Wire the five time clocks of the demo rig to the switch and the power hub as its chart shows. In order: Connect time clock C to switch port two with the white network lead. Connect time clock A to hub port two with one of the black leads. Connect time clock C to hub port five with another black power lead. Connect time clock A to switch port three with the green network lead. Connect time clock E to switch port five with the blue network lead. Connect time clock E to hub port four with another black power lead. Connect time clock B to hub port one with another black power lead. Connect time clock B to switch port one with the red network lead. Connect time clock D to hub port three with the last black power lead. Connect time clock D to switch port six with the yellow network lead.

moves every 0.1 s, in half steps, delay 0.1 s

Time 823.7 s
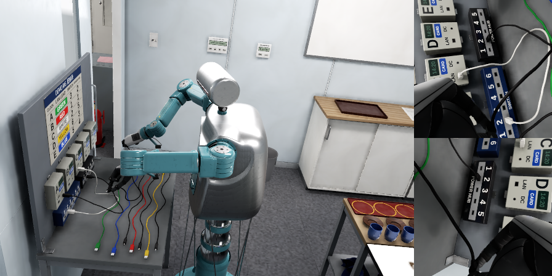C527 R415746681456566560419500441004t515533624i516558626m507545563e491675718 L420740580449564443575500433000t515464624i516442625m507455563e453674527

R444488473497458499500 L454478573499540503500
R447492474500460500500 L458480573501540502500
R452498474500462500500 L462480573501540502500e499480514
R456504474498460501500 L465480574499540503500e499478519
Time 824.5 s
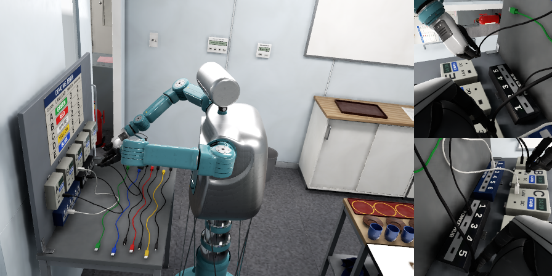C527 R395747668430567526466501406004t515533624i516558626m507545563e485673714 L403732613424561479526500404000t516464624i517442625m507455563e453669534

R503552469500462500500t501509497i502490497 L483490569501540502500
R508554468500462500500 L486494567501540502500
R503554476500468500500t501512496i501488496 L489498563501540502500
R486554492498480501500t501509498i501491497 L491504559501540502500
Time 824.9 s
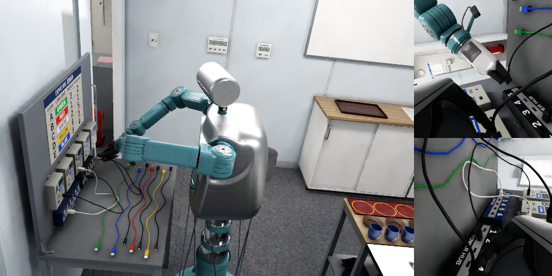C527 R395760660426567503496501400004t515533624i516559626m507545563e482686710 L399730630420560505494500400000t515464624i517442625m507455563e453668542

R471548505 L492506557501538502500e503522530
R464530506 L488510550501532502500
R469512501 L486508537503522501500
R484502500 L492502518501512502500t502487495i501513495
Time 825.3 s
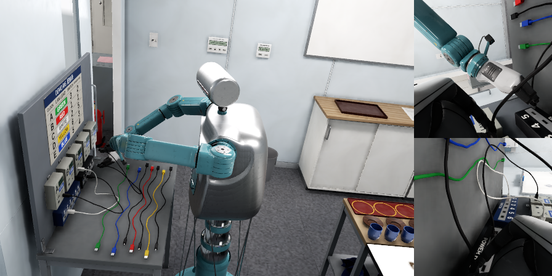C527 R388767661426567500500500400005t515532625i516559626m507545563e479694704 L397732641422559523471500404000t515464624i517442625m507455563e454671549

L498500505501504502500t502492497i500508497
R500498500 Lt502495498i500505498
hold
Lt501494499
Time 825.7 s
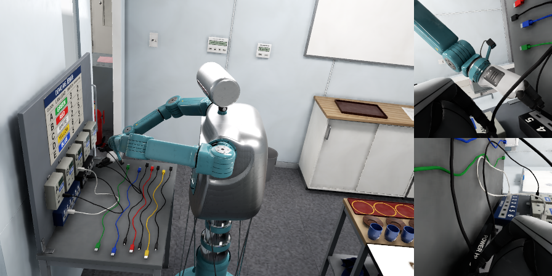C527 R388767660425567500499500400005t515532625i516559626m507545563e478694703 L397732642422558525469500405001t516465623i516442625m507455563e454671550

hold
R498500501499500498500
R496498500498498496500
R491496500498498496500
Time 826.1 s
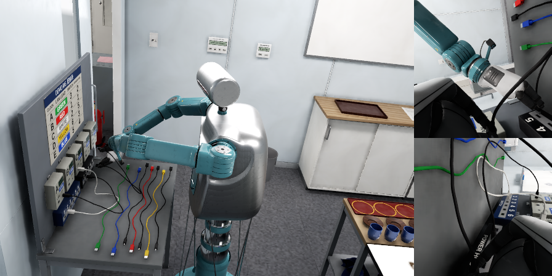C527 R387767661426568500500499400005t515532625i516559626m507545563e478694703 L397732642422558525470500405001t516465624i516442625m507455563e454671550

R491498500
R493500499
R496500500500498500500
R494500501
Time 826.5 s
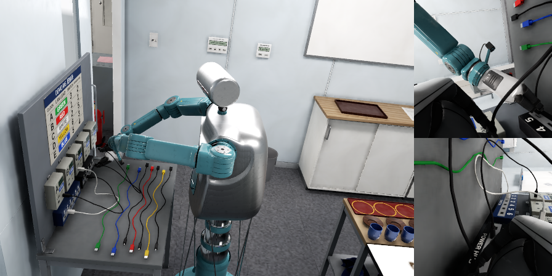C527 R386766661427568499501499400005t515532625i516559626m507545563e476694702 L397732642422558525470500405001t516465624i516442625m507455563e454671550

R492500502500498500500
R494500501500496500500t501510497i501490497
R494500501t501512496i502489496
Rt501514496i502487496
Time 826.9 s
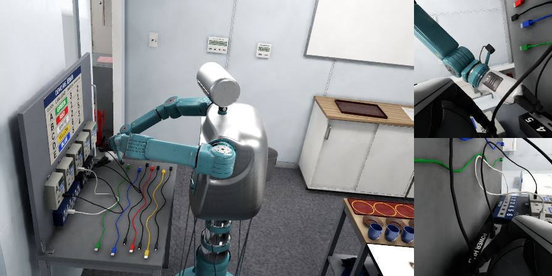C527 R385766661427568497503499400004t516533624i516559626m507545563e475694700 L397732642422558525470500405001t516465624i516442625m507455563e454671550

Rt500515495i502485495
Rt500517494i502483494
R496500500503500501500t502524491i505475490m500500501
R491500500507494501500t503535483i507465481 Lt499494498
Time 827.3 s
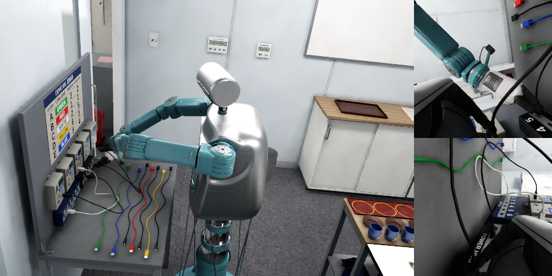C527 R385766661427568497503499400003t516534624i516559626m507545563e475694700 L397732642422558525470500405001t516465624i516442625m507455563e454671550

R488500500512490500500t504537482i508463479
R485500501510492501500t503537481i508463478
R483498502507494501500m500500499
R482498505
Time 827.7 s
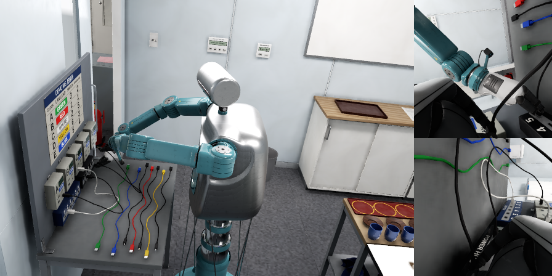C527 R384767661427569497509505401002t517534624i516558626m507545564e473693699 L397731642422558525470500405001t515465624i516442625m507455563e454671550

R482498505
R482496505
R481496503
R479498500
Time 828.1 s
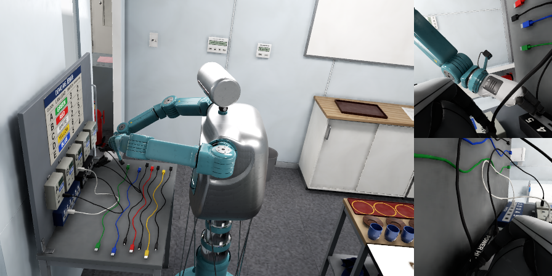C527 R384766661428569496511506401002t518535624i516559626m507545563e472692697 L397731642422558525470500405001t515465624i516442625m507455563e454671550

R479502500
R479502503t502535482i508461477
R484502504
hold
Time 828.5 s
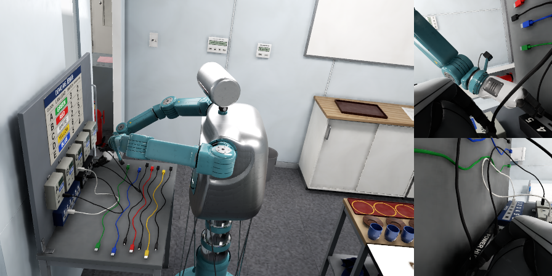C527 R383766661428569496511506401002t519535624i516558626m507545563e472693696 L397731642422558525470500405001t515465624i516442625m507455563e454671550

R486500503499504503500
R492500502496508502500
R496500500494510501500
R497500499492512502500
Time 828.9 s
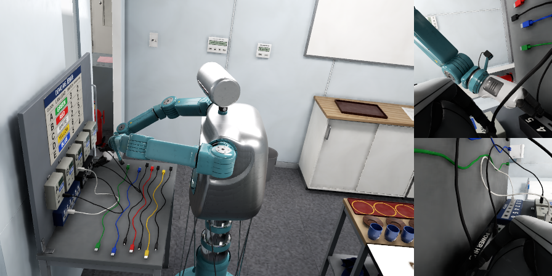C527 R383766661427569497508504400002t518535624i516558626m507545563e472693697 L397732642422558525470500405001t515465624i516442625m507455563e454671550

R497500499494512501500
R496500500496508500500
hold
hold
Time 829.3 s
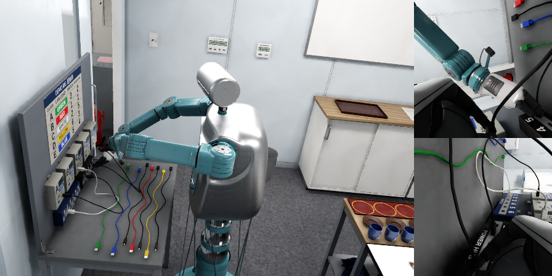C527 R383766661427569499502500400002t517535624i516558626m507545563e474694699 L397732642422558525470500405001t515465624i516442625m507455563e454671550

R497500499t502523491i504475489
R500500500t500504499i500495499
Rt500499500i499501500
R500498500t500499500i499501500
R500496500t500499499i500502499
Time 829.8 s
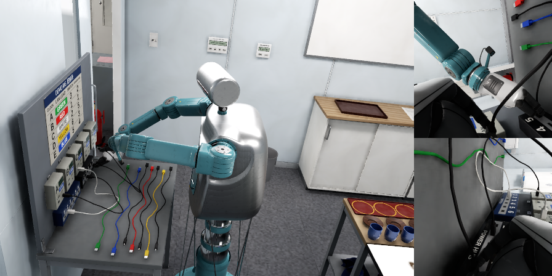C527 R383766661427568499502500400005t517533624i516560627m507545563e474694699 L397732642422558525470500405001t515465624i516442625m507455563e454671550

R506492499t500499499i500502499 L501500497
R520482498t500494500i500507499m500499503 L503498489499496498500
R535470497t499493500m500499504 L504494477498492496500
R551450493t499496501m500499508 L507490467500488496500e493496463
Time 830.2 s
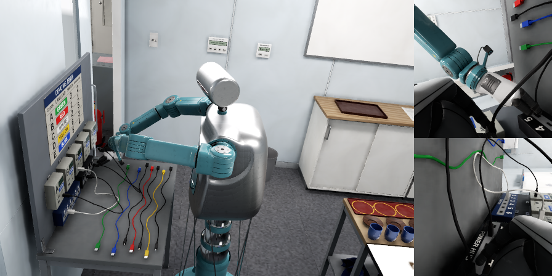C527 R386763660427568499501500400011t517528624i516565625m507545564e477690704 L397731640422559523471500404001t515465624i516442625m507455563e454670548

R559434486500498500500t499500500i500501500 L508490457499484494500e494500451
R564430476501492497500m499500506 L508496448499482494500e495496450
R566432466500484496500m499499503 L506500444499482494500e496496452
R560432460501478493500m500500502 L496510447499484494500
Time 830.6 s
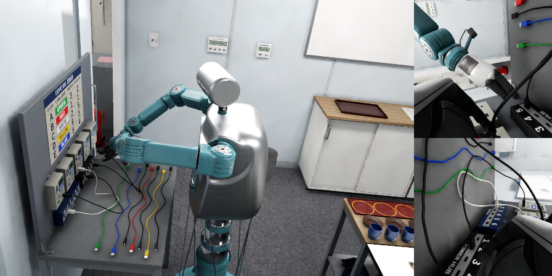C527 R397752657427568498503501400014t516526624i516567625m507544571e482679712 L398730632423562515481500402001t515465624i516442625m507455563e453670540

R550428454500474491500i499499500m500500502 L487520452499484494500
R532422450501472490500 L481526460499486494500
R514420447501468490500 L476526470499486494500t502494498i501505499
R495420446503466489500 L475524475500488496500
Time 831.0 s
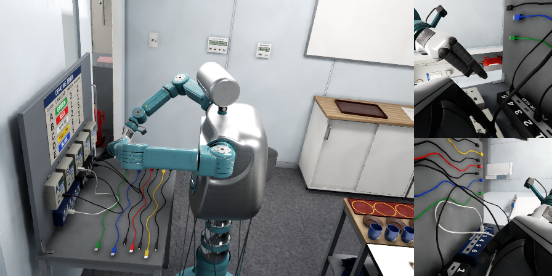C527 R408736647432572486521500402013t516527624i515567625m506543574e483664713 L396734621424565506493500400001t515465624i516442625m507455563e453671533

R481424449503466489500 L474518482501490497500
R467432456504466491500 L474512489
R459442467504466491500 L475508496t500494499i501507498
R454454478505470493500 L478504498
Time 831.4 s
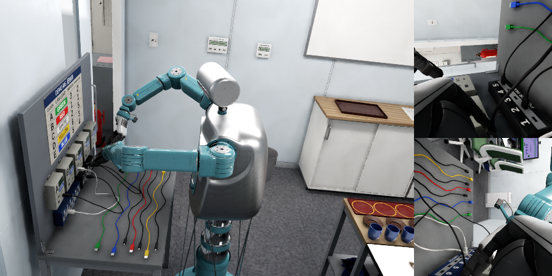C527 R405720636443577472544500410013t516527624i515567625m506543574e475655704 L391738617426567501500501400001t516464624i516441625m507455563e453674533

R456468486503476494500 L482502501
R472482490
R491494496500496500500
hold
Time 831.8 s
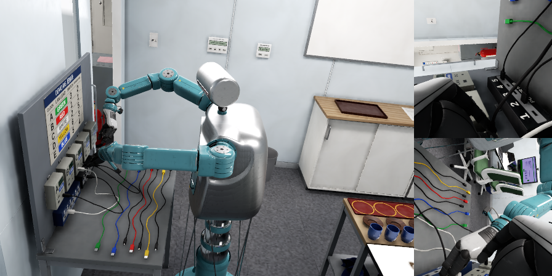C527 R397713632452580465559500419013t515527624i515567625m506543574e466655693 L387738617426567501500501400001t516464624i516441625m507455563e453674536

hold
hold
hold
L499500498502502495500
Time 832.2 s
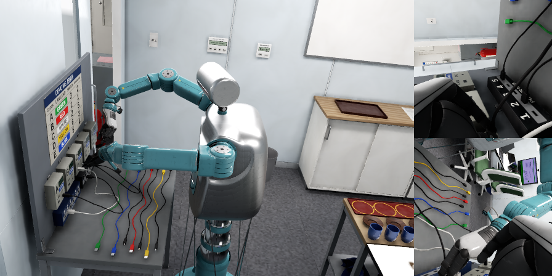C527 R397713632452580464559500420013t515527624i515567625m506543574e466655693 L387738617426567501500500400001t516464624i516441625m507455563e453674536

L497498499502504492500
L496496500505504493500
L497496499505502493500
L496498497
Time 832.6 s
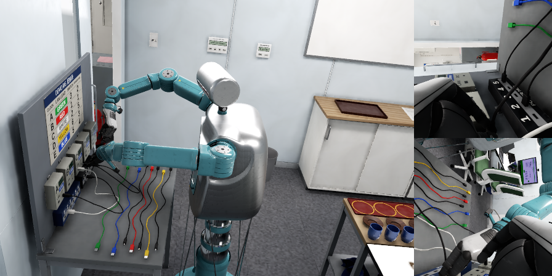C527 R397713632451580464559500419013t515527624i515567625m506543574e466655693 L387738617429570504497503400001t516464624i516441625m507455563e453671537

L495498498501502497500
L493500499
L493500499500502500500
L493500499500504500500
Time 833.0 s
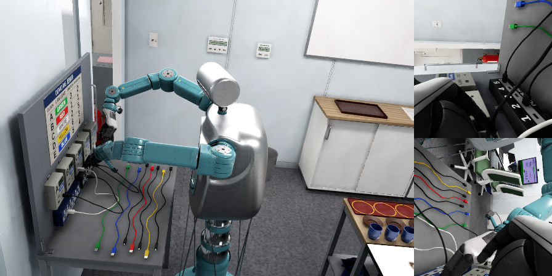C527 R397713632451580464559500419013t515527624i515567625m506543574e466655693 L386738617431572505496504400001t516464624i516441625m507455563e453669538

L492498498
Lt501493498i501507498
Lt500491497i501509497
L496502500t500489496i501511496
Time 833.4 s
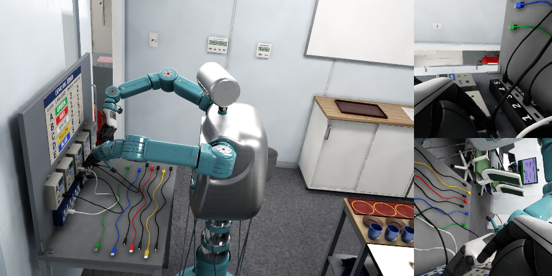C527 R397713632451580464559500419013t515527624i515567625m506543574e466655693 L385738617431572507495504400001t516464624i516442625m507455563e453668539

Lt500488496i501512496
Lt500486495i502514495
Lt501485494i503515494
L496502497498502501500t501481492i504519492
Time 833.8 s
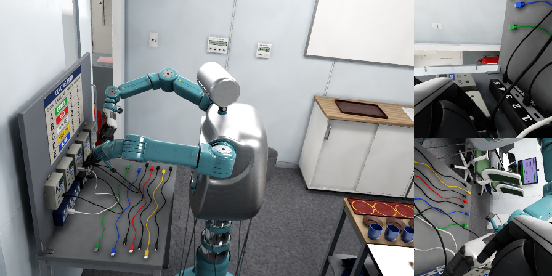C527 R397713632451580464559500419013t515527624i515567625m506543574e466655693 L385738617431572507495504400000t516463624i516442625m507455563e453668540

L494502497494510501500t502472487i505528486
L490500499491514500500t502471486i504530485
L487498498491512500500t503471486i503530484
L485498497494508501500
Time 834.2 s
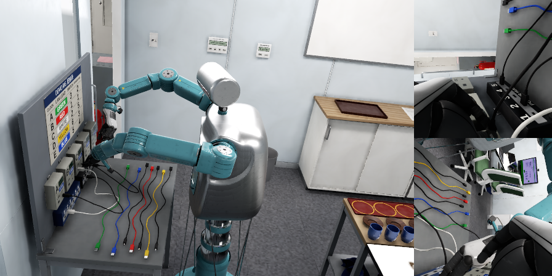C527 R397713632451580464559500419013t515527624i515567625m506543574e466655693 L384738617431572509488500401000t517462623i517442625m507455563e454664544

L484500495
L483500493e501506502
L483498493
L483498493
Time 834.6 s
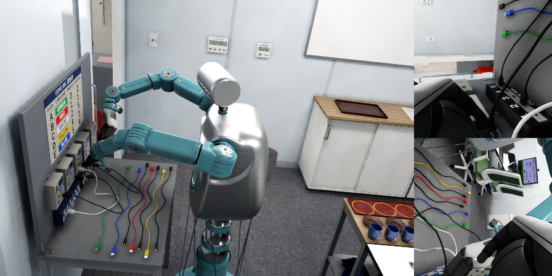C527 R398713633451580464559500419013t515527624i515567625m506543574e467655693 L384737617432572510484498401000t518462623i516442625m507455563e454662548

L482502496
L481504499t500472486
L485506497
L487504493
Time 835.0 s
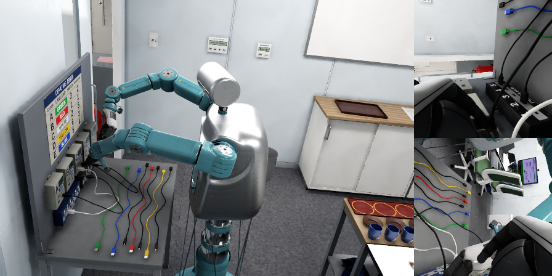C527 R397713632451580464559500419013t515527624i515567625m506543574e466655693 L383738617432572509484498401000t519462623i516442625m507455563e455662549

L486502492e497510490
hold
L491502496503494501500t499472487
L495502498505490502500
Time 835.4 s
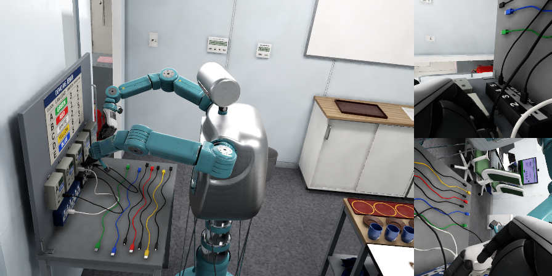C527 R397713632451580464559500419013t515527624i515567625m506543574e466655693 L383738617432572510485498401000t518462623i516442625m507455563e454663548

L497502499505488502500
L497502499505488502500i506531483
L497500499504492500500
L495500498
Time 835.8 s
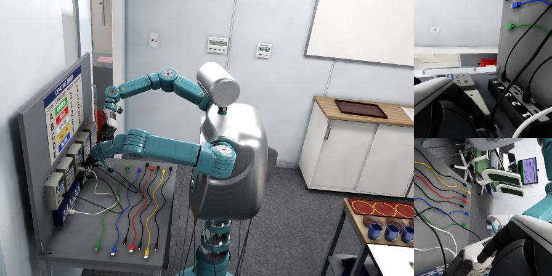C527 R397713632451580464559500419013t515527624i515567625m506543574e466655693 L383738617431572507492503400000t516462623i516442625m507455563e453665544

L495500498500498500500
hold
hold
L499500498
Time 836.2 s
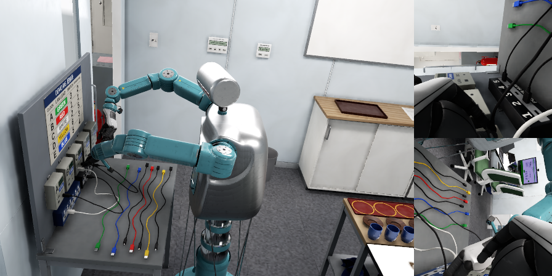C527 R397713632451580464559500419013t515527624i515567625m506543574e466655693 L383738617431572507493503400000t516463624i516442625m507455563e453665544

hold
L501500497
L502500499
L502500499
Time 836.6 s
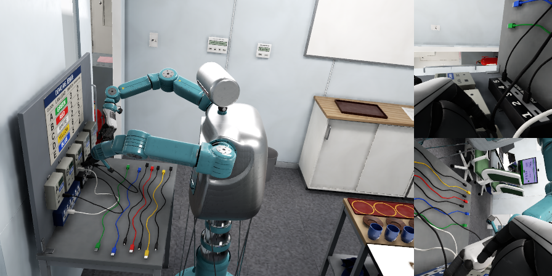C527 R397713633451580464559500419013t515527624i515567625m506543574e466655693 L383738617431572507493503400000t516463624i516442625m507455563e453665543

Lt500474488i505528486
Lt500478491i504524489
Lt500480492i504522490
Lt499487495i502515494m500499499
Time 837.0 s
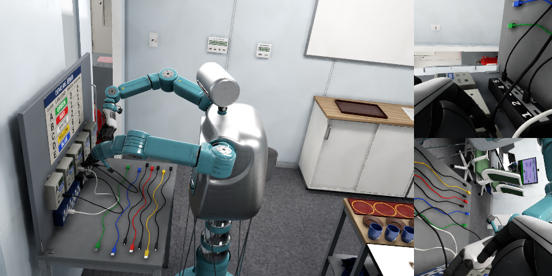C527 R397713632451580464559500419013t515527624i515567625m506543574e466655693 L383738617431572507493503400000t515463624i517442625m507455563e453666543

Lt499488496
R511508499 Lt500493498i502508498
R528520496 L497498499t500499500i501500500m500501501
R535528492500504500500 Lt501500500i500499500
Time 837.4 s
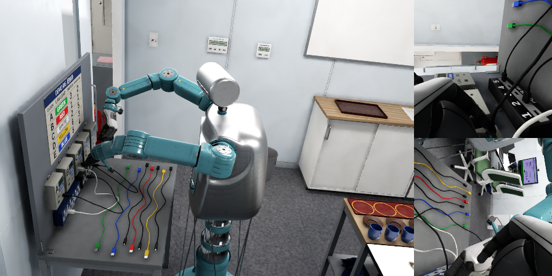C527 R399714632451580465559500419013t515527624i515567625m506543574e467655693 L383738617431572507493503400001t515464624i517442625m507454562e453666543

R529532491500512500500 Lt500501500i499499500
R514532492498520501500 L500498500t500502499i499499499
R497528495498528501500 L504496500t500502499i500498499
R487522498499532503500 L513490500t500507500i500493500m500500503
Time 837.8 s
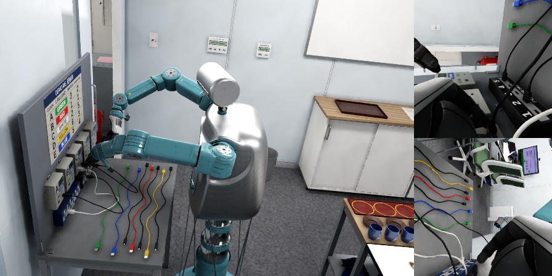C527 R403721631447579470550500413013t515527624i515567625m506543574e470655698 L383737617431572507493503400003t515466624i516439625m507455563e453665543

R484520500499532503500 L525482500t500507501m500501504
R483520502497532504500 L527476495500494500500i499496501m499500506
R483520507497534504500i500501500 L519474485500484500500i499499500m499500506
R484520509500534504500 L510474476498474501500m500500503
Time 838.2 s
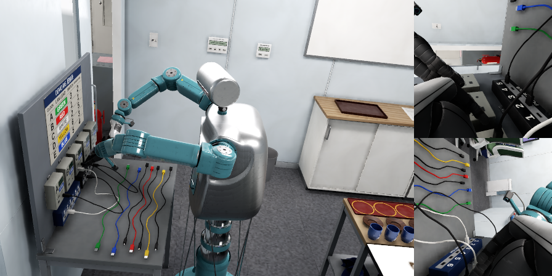C527 R399726632439578484524500403013t515527624i515566625m506543574e471655699 L388733615430572503499503400013t515473624i515433626m506456569e453661537

R486522508501532502500 L502472470499468503500m500500502e501496468
R487522509499532503500 L502476462498468501500m500500502e500504466
R488520511500534504500 L507484455498468501500e501502468
R490520515502534504500 L509492450498468501500m500500502
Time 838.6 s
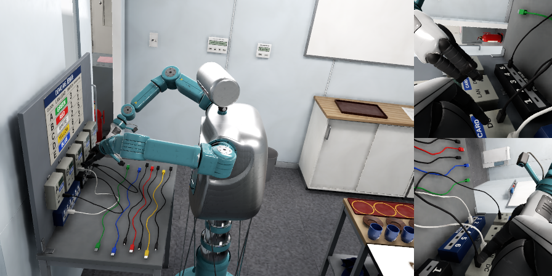C527 R396730634436577498503500400013t516527624i515567625m506543575e470653698 L389728607431571488519502402013t515473624i515433625m506456571e453661532

R492520518502532504500 L510502444498468501500m500500502
R493522520500532504500 L512510439498466501500m500500502e502524462
R495522521499534503500 L513516436499466503500e502532462
R499522523501534502500e493498488 L513518436498468501500
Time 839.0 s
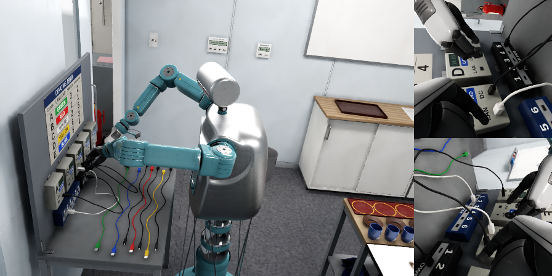C527 R394734639435575514479500402013t516527624i515567625m506543575e468650694 L391729594435570471542502409013t515473624i515433625m506456574e453663525

R500520525502532504500e494506494 L515520435498468501500
R504522528502532504500e494514497 L516522434498468501500
R505520529502532504500e496516502 L516522434498466501500
R509524529504534503500e497526506 L519526435498466501500
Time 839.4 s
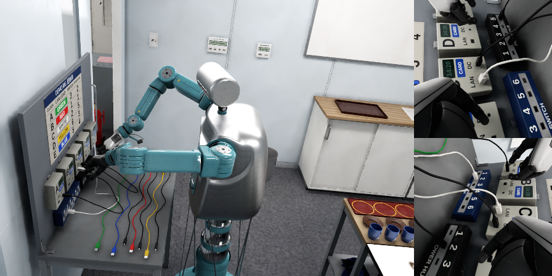C527 R395739645439573530456500410013t516527624i515567625m506543575e467651692 L395733580443569456562502422013t515473624i515433625m506456574e454667519

R510524531504534503500e499532510 L520526437497468499500
R511524533502532504500e500536512 L523526437497468499500
R515524535502532504500e504536516 L524528436498466501500
R517526536501534502500e503542514 L525532438498468501500
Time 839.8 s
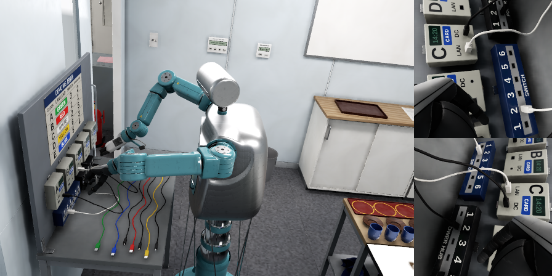C527 R397744653447572545435500424013t516527624i515567625m506543575e467657694 L400739565455569443579501439013t515473624i515433625m506456574e455670515

R518526538501534502500e506544515 L525530441498468501500
R521532539504532503500e506550515 L527536444497468499500
R522526540504532503500e508550514 L524532448497466499500
R527530540503532501500e515560519 L527536449497466499500
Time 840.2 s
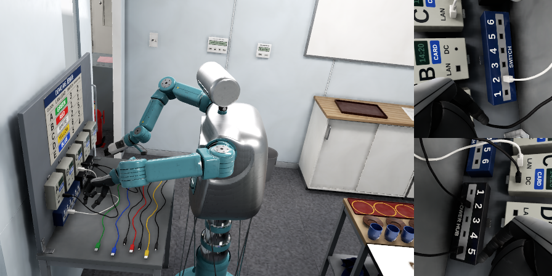C527 R402750661459570558419500442013t515527624i515567625m506543575e468667697 L406745552470568433591501459014t515473624i515433625m506456574e456675512

R527528540504532503500e520562519 L527536453497468499500
R528530544504534503500e515552510 L527536458497468499500
R530532543503534501500e504534500 L528538460499468498500
R532532542503534501500 L527538462500468500500
